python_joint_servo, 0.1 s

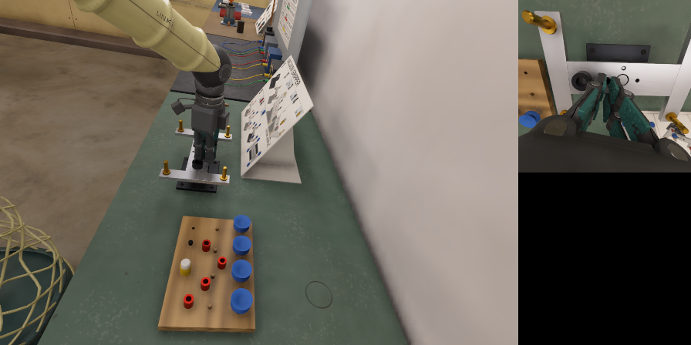R joints 134 7 36 92 -35 -57 64, 775 12 954, -1 0 -100, 35 94 0, 8. Torso joints 537. Camera 762 -584 1390, 21 75 -62, 98 -13 17
arm.servo_j([2.343, 0.123, 0.624, 1.598, -0.617, -0.993, 1.125])
arm.gripper.move(0.008)
torso.move(0.537)

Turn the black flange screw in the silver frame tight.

arm.servo_j([2.342, 0.124, 0.625, 1.597, -0.617, -0.994, 1.124])
arm.gripper.move(0.018)
